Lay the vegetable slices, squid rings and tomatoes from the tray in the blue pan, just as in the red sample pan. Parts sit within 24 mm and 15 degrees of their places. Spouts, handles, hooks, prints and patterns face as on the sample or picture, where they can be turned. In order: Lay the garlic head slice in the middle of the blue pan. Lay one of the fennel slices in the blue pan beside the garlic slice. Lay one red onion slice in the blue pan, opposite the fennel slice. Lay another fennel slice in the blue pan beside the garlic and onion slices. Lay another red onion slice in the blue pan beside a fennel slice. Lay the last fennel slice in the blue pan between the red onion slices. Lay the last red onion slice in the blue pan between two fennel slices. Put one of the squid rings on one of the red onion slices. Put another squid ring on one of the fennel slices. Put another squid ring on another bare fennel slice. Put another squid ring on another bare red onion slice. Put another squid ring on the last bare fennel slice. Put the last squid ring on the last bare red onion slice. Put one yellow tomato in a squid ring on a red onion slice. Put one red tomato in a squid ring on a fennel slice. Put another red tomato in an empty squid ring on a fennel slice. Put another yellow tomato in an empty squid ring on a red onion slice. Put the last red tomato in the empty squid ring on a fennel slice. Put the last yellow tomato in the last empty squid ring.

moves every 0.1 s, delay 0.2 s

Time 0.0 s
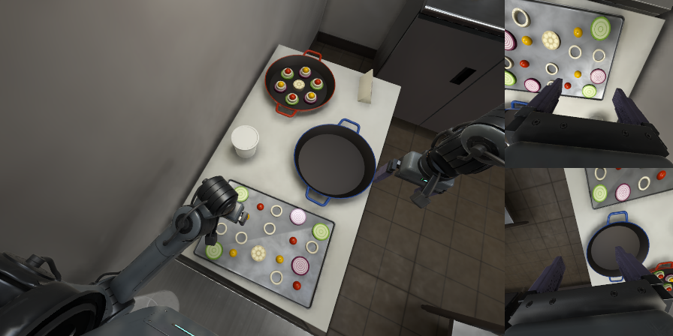C569 R596645295500600500410500543094e614549229 L482675282500600500410500543094e418650226 E526569

hold
Le506500494
Le515500484
Le522499479
Le524498479
Le525497480
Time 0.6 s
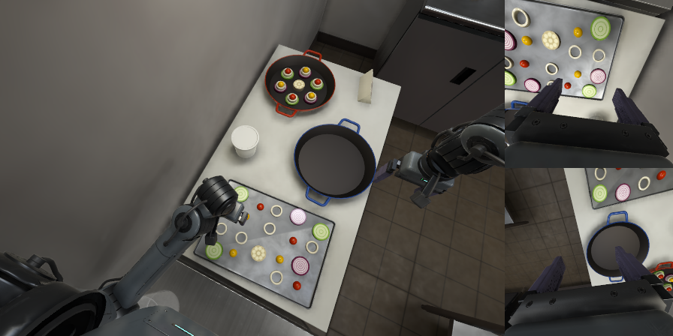C569 R596645295500600500410500543094e614549229 L483675282500600500410500543094e424649220 E526569

Le526496482
Le528495483
R497503495500496500467 L502493504504500498500e519496489
R491509487500490500500 L506479511511500495500e501500498
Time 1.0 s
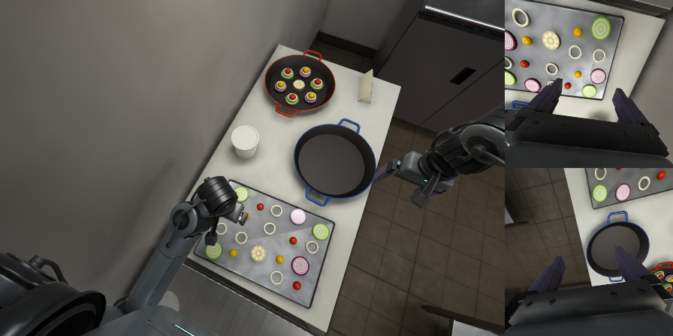C569 R596645295500600500410500543094e614549229 L482675282500600500410500543094e435648211 E526569

R484516478500486500500 L507470517516500493500
R478521470500485500500 L508467518517500492500
R476522467500486500500 L508469516515500492500
R479520471500488500500e505506493 L507474514513500493500
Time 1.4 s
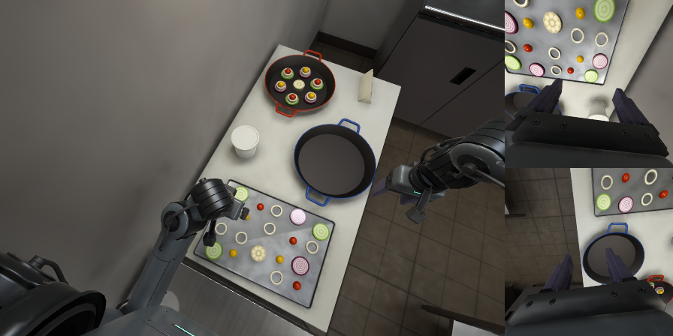C569 R589651286500600500403500525061e617551225 L486664288510597521410500543094e433648213 E526569

R482518475500489500500 L507477513512500494500e507500501
R481519473500488500500 L504484510509500496500e527497489
R478522467500486501500 L502493503e521497490
R475524465500485501500 Le506499497
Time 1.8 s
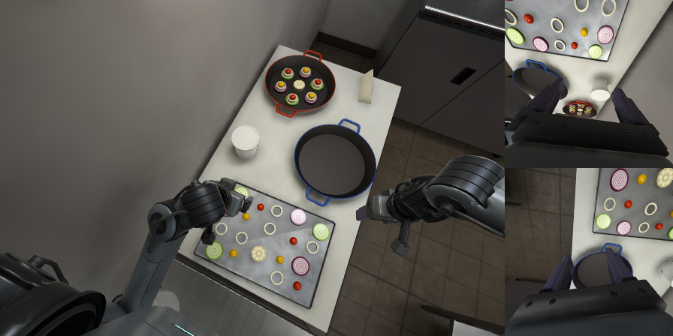C569 R580660273501600500400501507061e619554222 L488654294518591538410500543094e435648214 E526569

R474525464500485500500e503524498
R474525464499485500500e502528500
R474526464500485500500e500523503
R474525464500484500500e499522505
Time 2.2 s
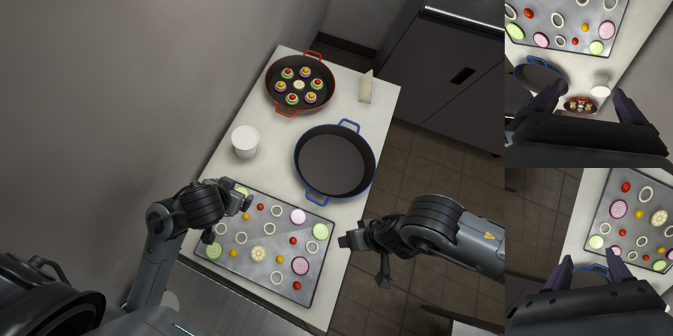C569 R569671258500600500401500484061e620564221 L488654294518591538410500543094e437648213 E526569

R474525463500484500500e499531501
R474525464500485500500e497534502
R474525464500485500500e495536501
R477523468500484500500e495535499
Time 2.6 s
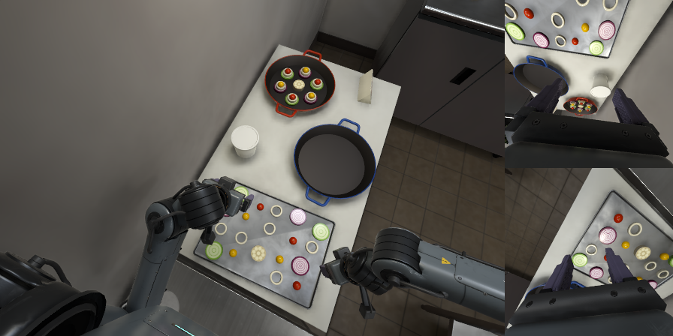C569 R557682241500600500408500460061e619576223 L488653294518591538410500543094e437648213 E526569

R481518473500484500500
R487512482500488500500
R494505493
hold
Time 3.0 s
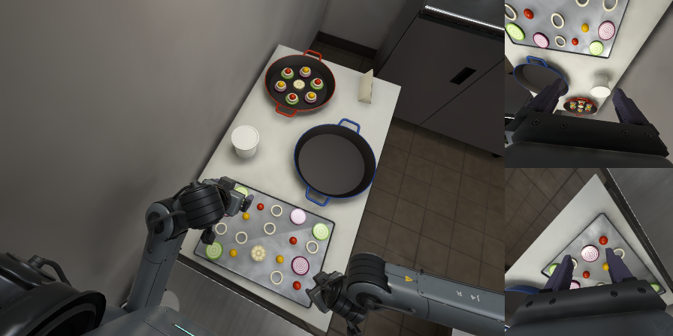C569 R549691230500600500419500441061e616588224 L488653294518591538410500543094e437648213 E526569

R501500500
hold
E493500
E472500
E440500
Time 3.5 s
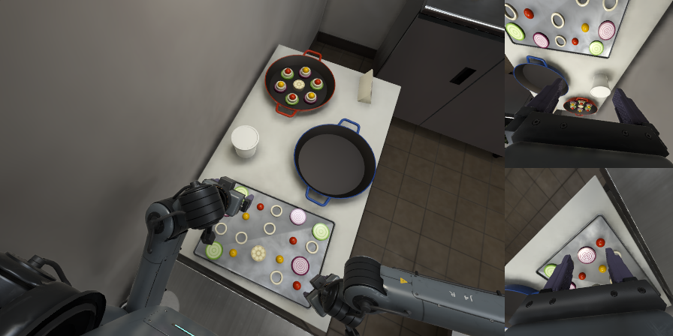C569 R549691229500600500420500441061e616588224 L488653294518591538410500543094e437648213 E526569

E407500
E380499
E365499
E361499
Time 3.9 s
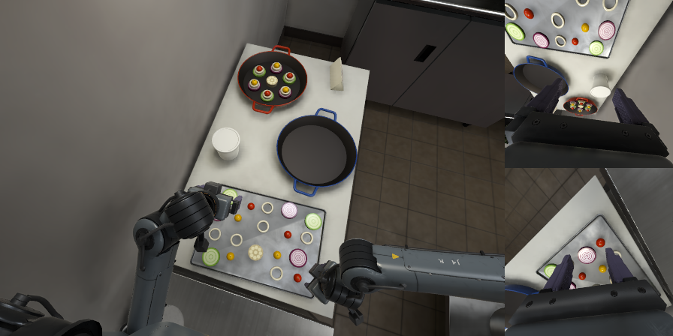C568 R549685236500600500429500430061e616582240 L480647291512591540405500530094e440642204 E510569

E371500
E393500
E426500
hold
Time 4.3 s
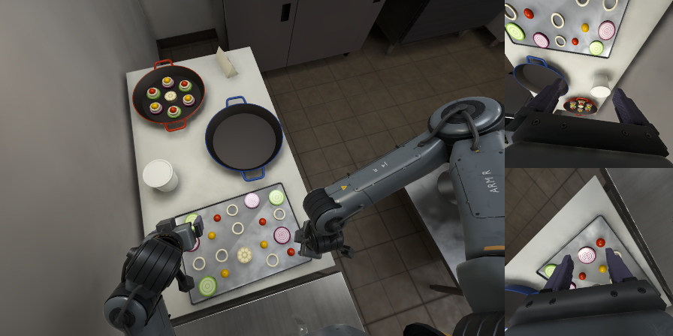C569 R543691261500600500480500402061e597589302 L455654268488591540404500471094e471649174 E476569

hold
hold
hold
hold
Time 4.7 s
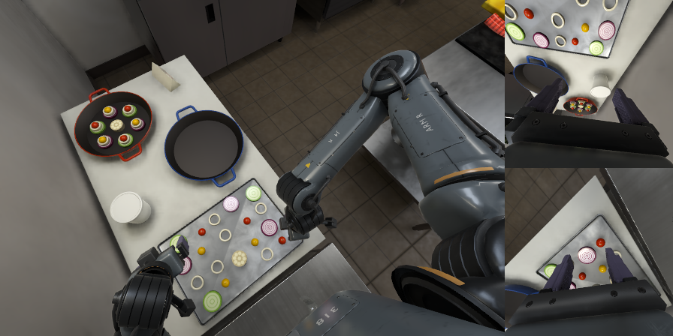C568 R530692274500600500510500401061e568589329 L443654255476591535417500444094e487649169 E465569

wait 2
B500500501
B499499506
B498498514
B497496522
B496495530
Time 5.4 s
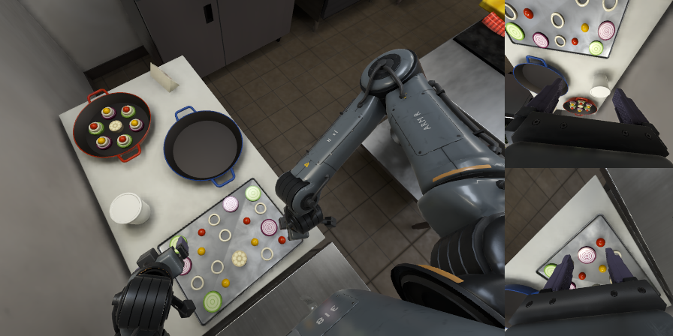C568 R529692275500600500512500401061e566589331 L443654253476591534418500442094e489649169 E465569

B495494537
B494493544
B494491550
B493490556
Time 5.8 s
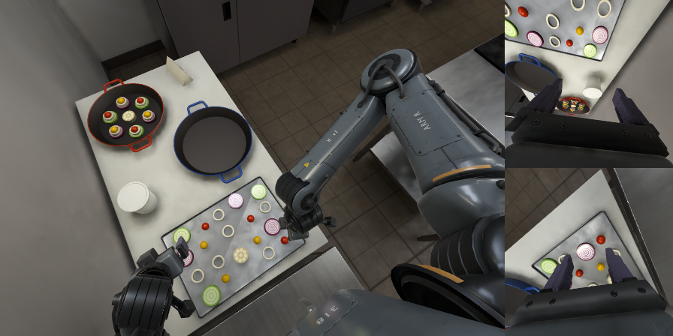C568 R529690275500600500516500401061e563587333 L444652251475591533420500440094e494647168 E465569

L500500501 B492490562
B491489567
B491488570
B491487573
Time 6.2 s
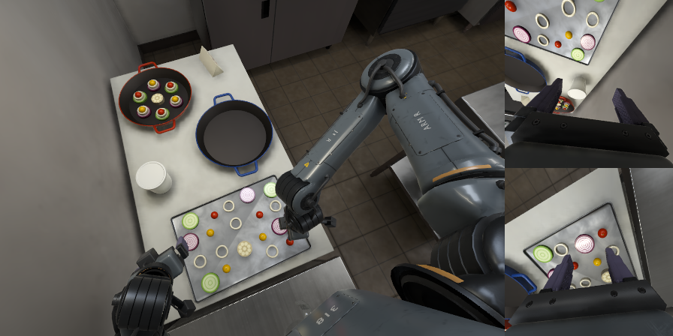C568 R527690271500600500518500402061e560588330 L443653246474591533421500438094e495647163 E465569

B491487577
B490486580
B490486581
B490486581
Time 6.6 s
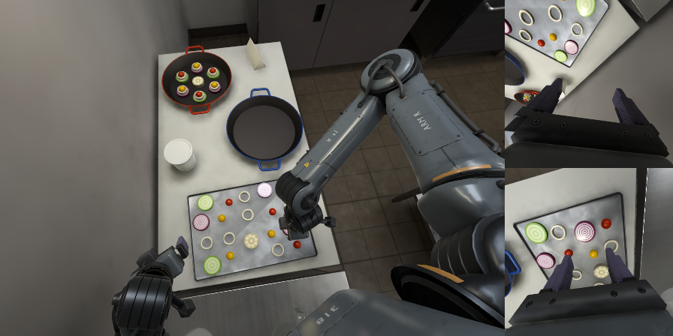C568 R532688272500600500518500402061e564586331 L448651245474591533422500438094e501645163 E465569

B490486581
B490486580
B490486579
B490487577
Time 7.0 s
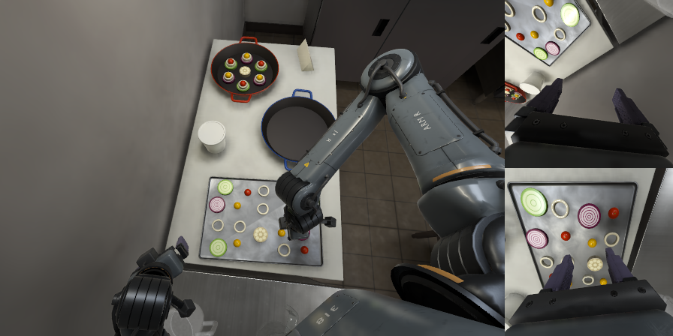C568 R526693273500600500518500402061e557590332 L441655247474591533422500438094e494650164 E465569

B491488574
B491488569
B492489564
B493490560
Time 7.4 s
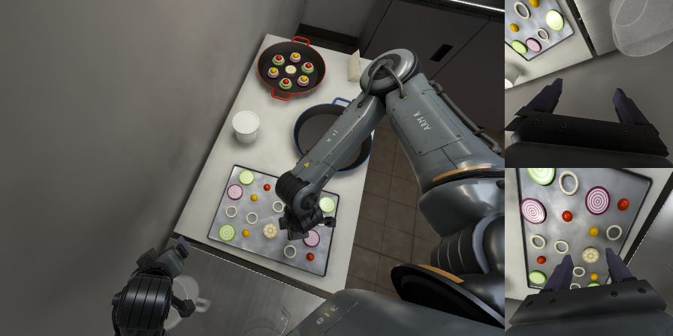C569 R530691266500600500518500402061e562589325 L446654240474591533422500438094e498648158 E465569

B493491555
B493492549
B494493542
B496494535
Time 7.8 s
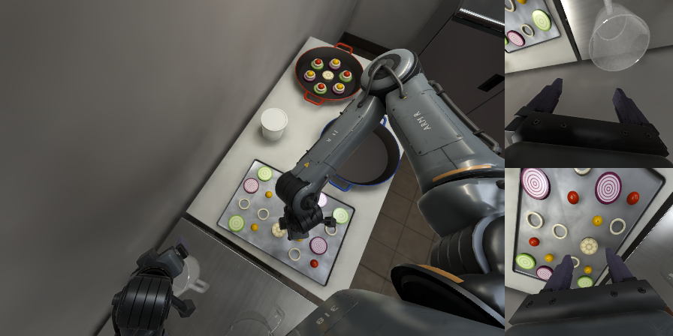C568 R529689274500600500517500401061e562587332 L444652249474591533421500439094e494646166 E465569

B497495527
B497497520
B498498512
hold
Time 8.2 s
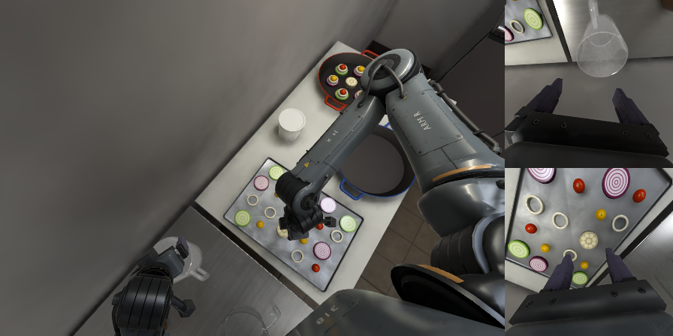C569 R529691271500600500514500401061e566588327 L444653248475591534419500441094e491648164 E465569

hold
hold
hold
hold
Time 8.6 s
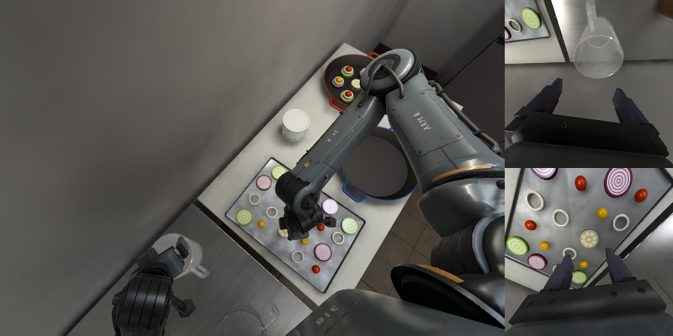C569 R530691271500600500512500401061e568588326 L444653249476591534418500442094e490648165 E465569

R500512500500501500500
R500525500500503500500
R500535500500503500500e512527491
R500540501500503500500e512529489
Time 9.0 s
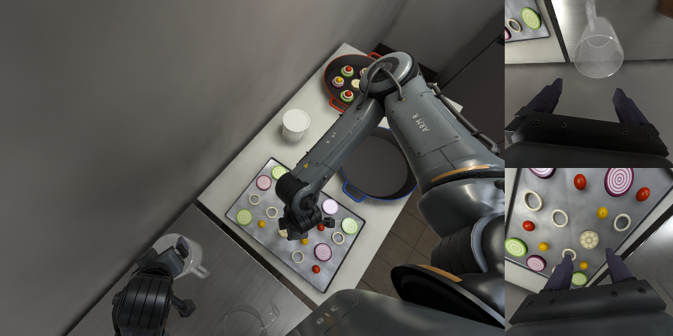C569 R530696271500600500510500401061e568592325 L444653249476591534418500442094e490648165 E465569

R501537500500503500500
R499528500500503500500
R500515500
hold
